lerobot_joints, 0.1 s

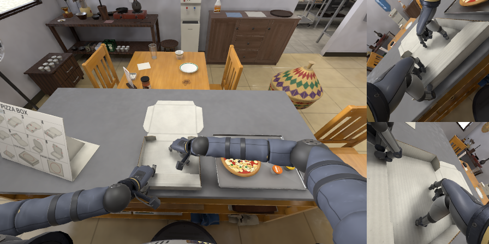R joints 57 24 -97 95 33 -42 40, 461 39 14, 1 1 -100, 62 78 1, 66, tips 17 -10 123, 15 100 125, 6 43 74, -10 40 66, -21 39 60. L joints 16 55 -73 133 -6 -67 71, 325 148 37, 3 -2 -100, -97 23 -4, 21, tips 17 -21 107, 18 -71 102, 6 -45 63, -10 -43 56, -22 -42 51. Torso joints 833. Base. Camera 123 3 680, 64 2 -77, 4 -100 0
{"right_j1.pos": 57.0, "right_j2.pos": 23.6, "right_j3.pos": -96.8, "right_j4.pos": 94.9, "right_j5.pos": 33.0, "right_j6.pos": -42.2, "right_j7.pos": 39.7, "right_grip.pos": 69, "right_thumb_x.pos": 16.8, "right_thumb_y.pos": -9.9, "right_thumb_z.pos": 122.7, "right_index_x.pos": 15.4, "right_index_y.pos": 99.8, "right_index_z.pos": 124.9, "right_middle_x.pos": 6.0, "right_middle_y.pos": 43.4, "right_middle_z.pos": 73.8, "right_ring_x.pos": -10.4, "right_ring_y.pos": 40.0, "right_ring_z.pos": 66.1, "right_little_x.pos": -21.1, "right_little_y.pos": 39.2, "right_little_z.pos": 60.0, "left_j1.pos": 16.3, "left_j2.pos": 54.8, "left_j3.pos": -72.7, "left_j4.pos": 133.2, "left_j5.pos": -6.3, "left_j6.pos": -67.4, "left_j7.pos": 71.3, "left_grip.pos": 22, "left_thumb_x.pos": 17.3, "left_thumb_y.pos": -21.3, "left_thumb_z.pos": 106.9, "left_index_x.pos": 17.6, "left_index_y.pos": -70.9, "left_index_z.pos": 101.5, "left_middle_x.pos": 6.2, "left_middle_y.pos": -44.7, "left_middle_z.pos": 63.3, "left_ring_x.pos": -9.8, "left_ring_y.pos": -43.2, "left_ring_z.pos": 56.2, "left_little_x.pos": -21.9, "left_little_y.pos": -42.0, "left_little_z.pos": 51.3, "t1.pos": 832.6, "forward.pos": 0.0, "left.pos": 0.0, "turn_left.pos": 0.0}

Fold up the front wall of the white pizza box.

{"right_j1.pos": 56.2, "right_j2.pos": 23.5, "right_j3.pos": -97.3, "right_j4.pos": 93.8, "right_j5.pos": 32.6, "right_j6.pos": -41.3, "right_j7.pos": 39.5, "right_grip.pos": 53, "right_thumb_x.pos": 18.8, "right_thumb_y.pos": -7.7, "right_thumb_z.pos": 123.1, "right_index_x.pos": 17.5, "right_index_y.pos": 91.0, "right_index_z.pos": 126.8, "right_middle_x.pos": 6.0, "right_middle_y.pos": 43.4, "right_middle_z.pos": 73.9, "right_ring_x.pos": -10.5, "right_ring_y.pos": 39.9, "right_ring_z.pos": 65.9, "right_little_x.pos": -21.4, "right_little_y.pos": 39.2, "right_little_z.pos": 60.3, "left_j1.pos": 11.2, "left_j2.pos": 55.9, "left_j3.pos": -73.5, "left_j4.pos": 132.0, "left_j5.pos": -19.3, "left_j6.pos": -62.5, "left_j7.pos": 76.1, "left_grip.pos": 7, "left_thumb_x.pos": 16.6, "left_thumb_y.pos": -25.8, "left_thumb_z.pos": 105.5, "left_index_x.pos": 16.9, "left_index_y.pos": -69.2, "left_index_z.pos": 106.8, "left_middle_x.pos": 6.2, "left_middle_y.pos": -44.2, "left_middle_z.pos": 63.9, "left_ring_x.pos": -9.9, "left_ring_y.pos": -43.3, "left_ring_z.pos": 55.9, "left_little_x.pos": -21.6, "left_little_y.pos": -42.0, "left_little_z.pos": 51.7, "t1.pos": 831.1, "forward.pos": 0.0, "left.pos": 0.0, "turn_left.pos": 0.0}
